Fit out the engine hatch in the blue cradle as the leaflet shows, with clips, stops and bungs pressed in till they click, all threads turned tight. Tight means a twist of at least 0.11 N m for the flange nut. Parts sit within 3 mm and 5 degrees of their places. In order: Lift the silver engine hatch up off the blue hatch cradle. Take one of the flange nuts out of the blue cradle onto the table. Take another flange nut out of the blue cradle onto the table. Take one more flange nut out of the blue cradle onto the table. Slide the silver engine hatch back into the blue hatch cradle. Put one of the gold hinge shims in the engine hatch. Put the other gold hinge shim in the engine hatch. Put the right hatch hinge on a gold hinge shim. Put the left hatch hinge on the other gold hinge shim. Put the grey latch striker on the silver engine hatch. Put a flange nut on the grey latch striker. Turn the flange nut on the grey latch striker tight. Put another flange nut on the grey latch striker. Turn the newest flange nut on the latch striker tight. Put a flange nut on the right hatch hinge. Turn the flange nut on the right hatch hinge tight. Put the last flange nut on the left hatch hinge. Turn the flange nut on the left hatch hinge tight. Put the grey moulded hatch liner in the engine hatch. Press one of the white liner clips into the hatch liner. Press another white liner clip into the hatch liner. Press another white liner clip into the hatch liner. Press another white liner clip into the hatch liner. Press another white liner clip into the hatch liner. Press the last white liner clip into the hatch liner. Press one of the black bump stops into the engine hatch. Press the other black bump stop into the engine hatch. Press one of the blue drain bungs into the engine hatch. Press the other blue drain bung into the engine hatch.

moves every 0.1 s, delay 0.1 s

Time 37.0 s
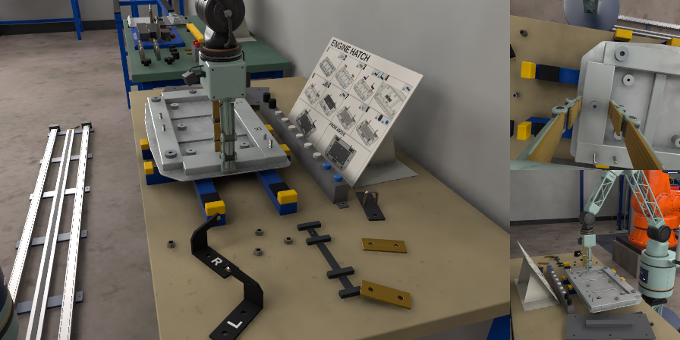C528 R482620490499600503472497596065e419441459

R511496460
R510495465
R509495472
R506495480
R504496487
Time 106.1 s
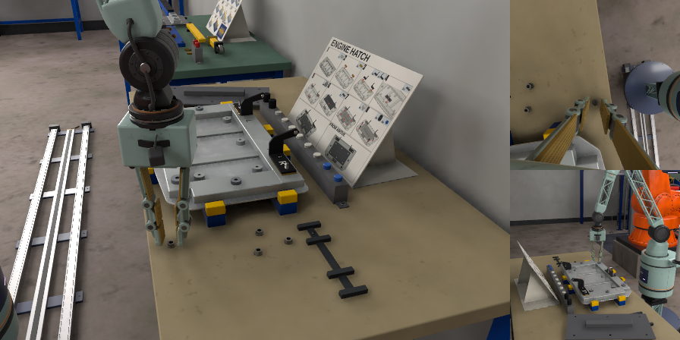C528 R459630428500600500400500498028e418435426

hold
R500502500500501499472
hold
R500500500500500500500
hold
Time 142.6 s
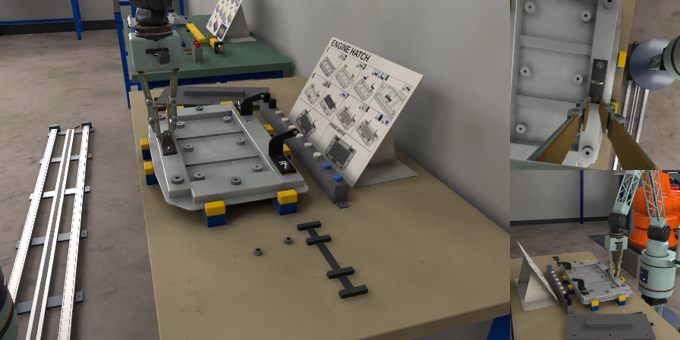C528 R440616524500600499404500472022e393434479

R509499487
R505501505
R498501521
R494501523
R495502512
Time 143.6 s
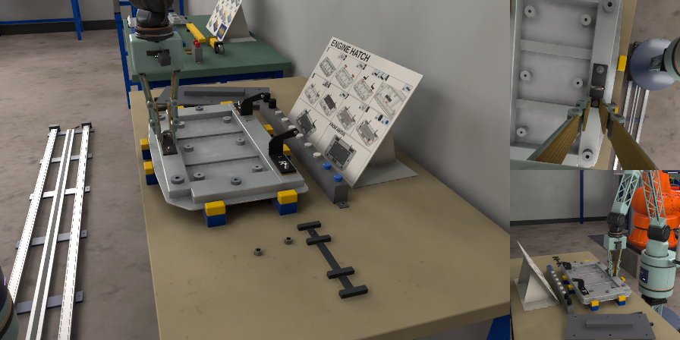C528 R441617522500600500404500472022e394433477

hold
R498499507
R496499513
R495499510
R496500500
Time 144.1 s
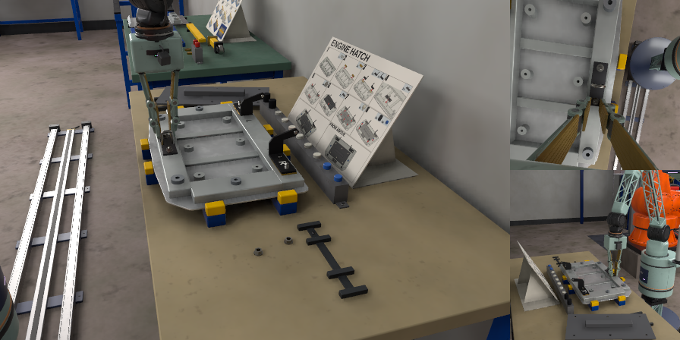C528 R440616525500600500404500472022e393434479

R501500486
R506500476
R509501480
R509501495
R503501514
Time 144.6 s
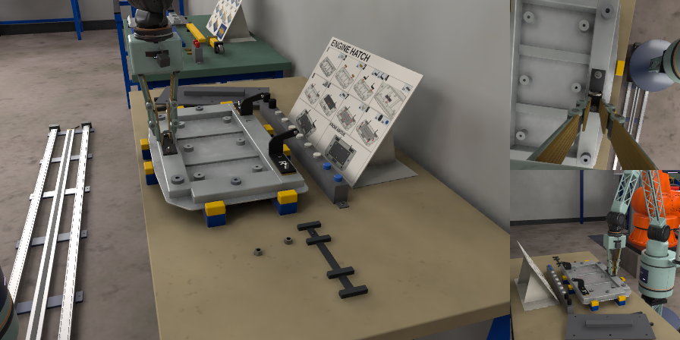C528 R441616519500600501404500471022e393433475

R495501524
R491502520
R492501505
R498501487
R504500476
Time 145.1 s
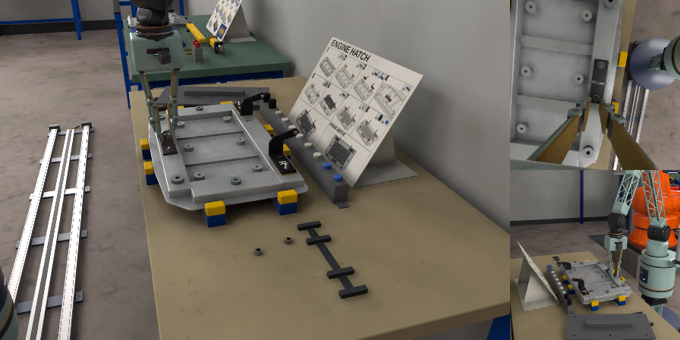C528 R440616525500600499404500472022e393433478

R509500480
R509501494
R502502514
R495501525
R491502520
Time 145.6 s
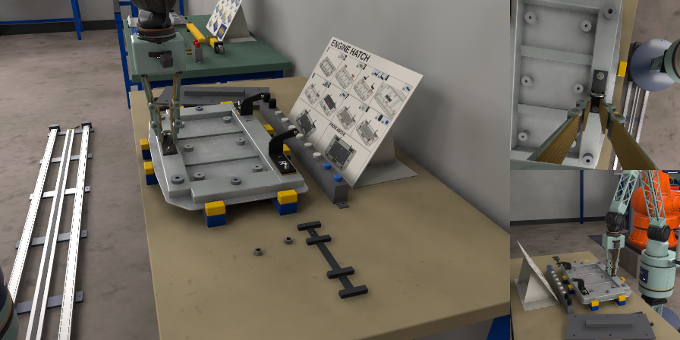C528 R442616520500600501404500472022e394433476

R492502505
R498501486
R505499475
R509500480
R509502496
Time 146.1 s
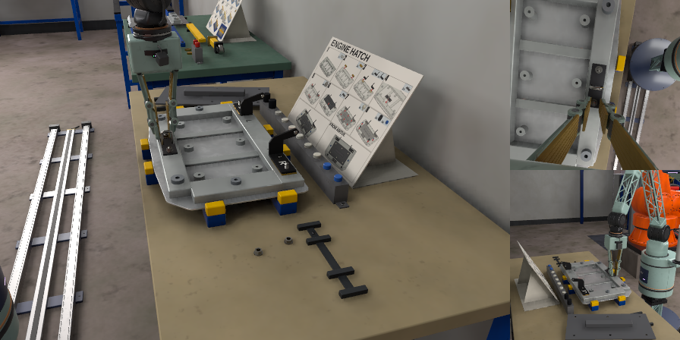C528 R440616520501600500404501471022e393433476

R502501514
R495500524
R491501520
R491502506
R498500487
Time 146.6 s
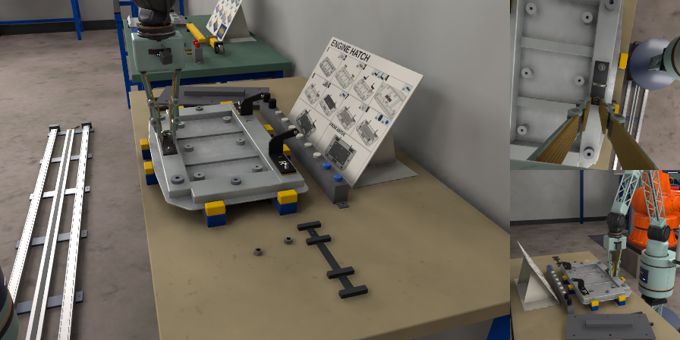C528 R440616525500600499404499472022e393434479

R505500476
R509500480
R509501495
R502500514
R495500524
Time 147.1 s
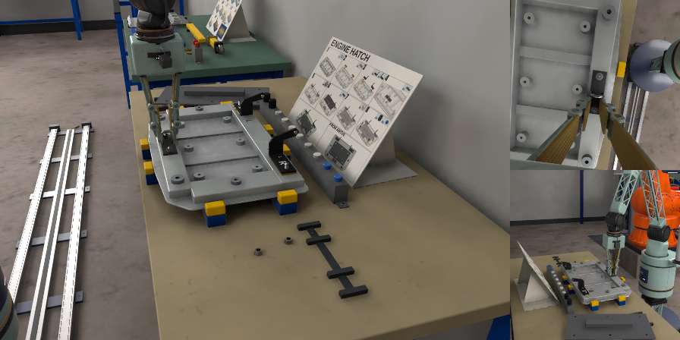C528 R443616519500600500404500472022e394433476

R494500519
R496501505
R499502494
R501500490
R501500492
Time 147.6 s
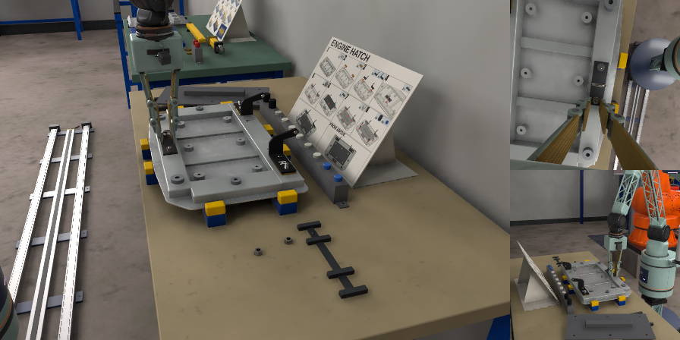C528 R441616523500600500404500471022e393434478

R501500497
hold
hold
R500499501500486500500
R500499501500473500500
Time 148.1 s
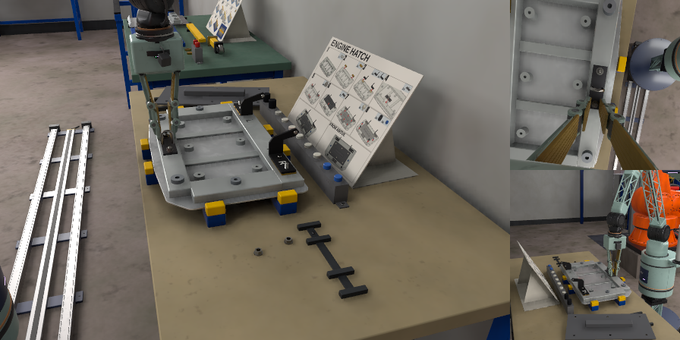C528 R441616522500600500405500470022e394433477

R500499501500466500500
R500500501500468500478
R500500500500480500500
R500500500500492500500
hold
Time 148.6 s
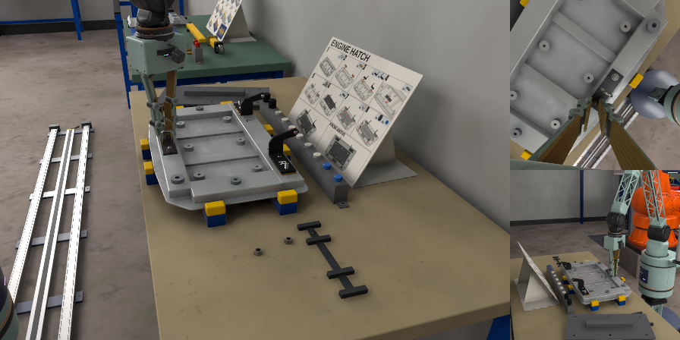C528 R441616522500600500429500430013e393433477

hold
hold
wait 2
R501500500500514500500
R501500500500527500500
R500500500500533500500
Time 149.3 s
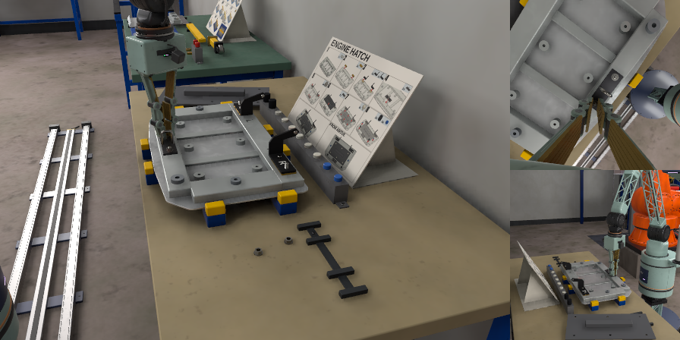C528 R441616522500600500425500434012e393433477

R500500501500533500500
R500500501500533500500
R501500500500533500500
R501500500500533500500
R500500500500531500500
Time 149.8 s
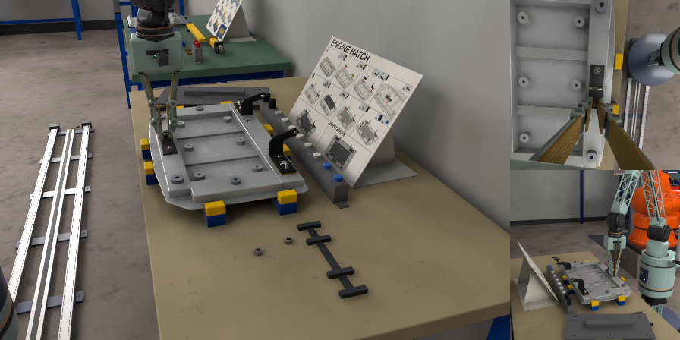C528 R441616522500600500400500491014e394434477

R500500500500520500500
hold
hold
hold
R500500500499500500510
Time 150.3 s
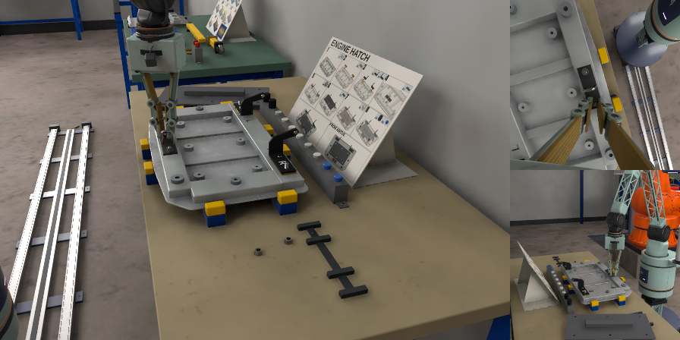C528 R441616522500600500401500515013e394433477

R500500500499500500507
hold
hold
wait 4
R500491500
R500481500500500500507
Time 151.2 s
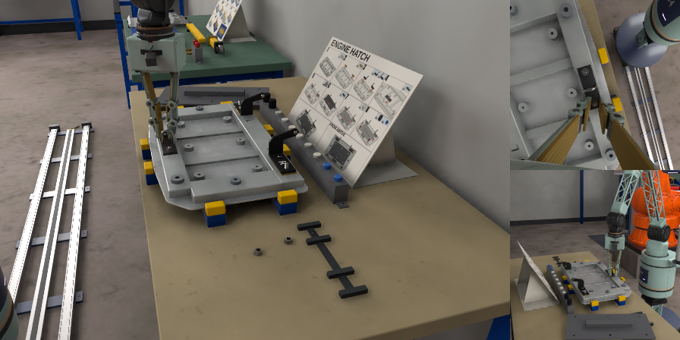C528 R441616522500600500401500515020e394434477

R501464498
R504455494500501500500
R510455482500503500500
R519465470500506500500
R528483455500509501500
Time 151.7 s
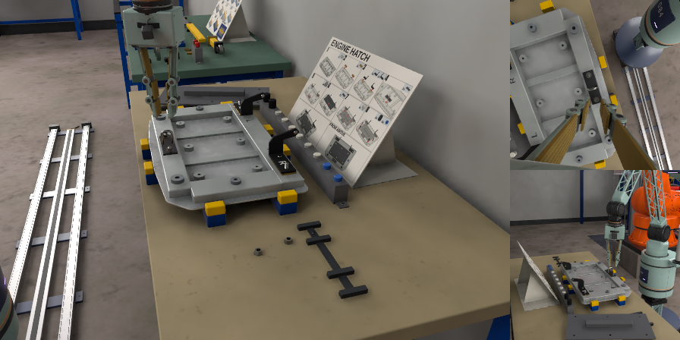C528 R443599519501600500401501516027e384426466

R533496445499511501500
R536509441499511500500
R536515441498511500500
R535519441498511499500
R536520440497511499500
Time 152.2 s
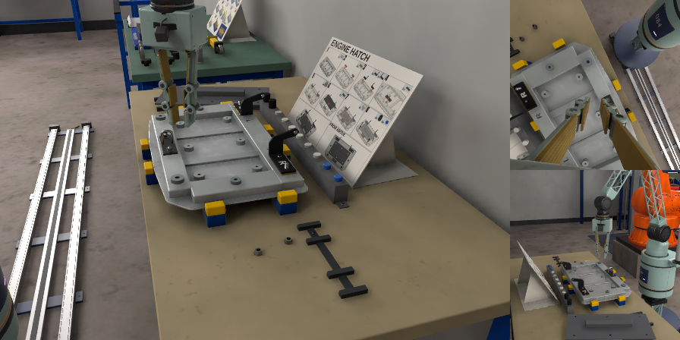C528 R459597493499600502406498533027e390425453

R535520440497511498500
R535521441497511498500
R534520441497511498500
R535521441497510498500
R535521441497510499500
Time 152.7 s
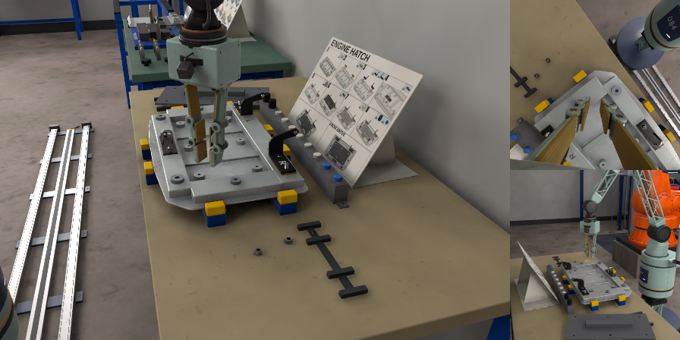C528 R477607463499600503414497551027e406430442

R536521441497510498500
R535521441497509498500
R534520442497508498500
R530522449497507498500
R524523460497506498500
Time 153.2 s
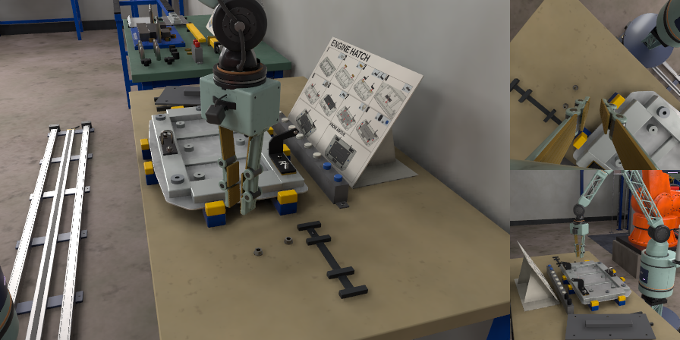C528 R495617434498600503423497564027e424439428

R515521475497504498500
R507517487
R501510496
hold
hold
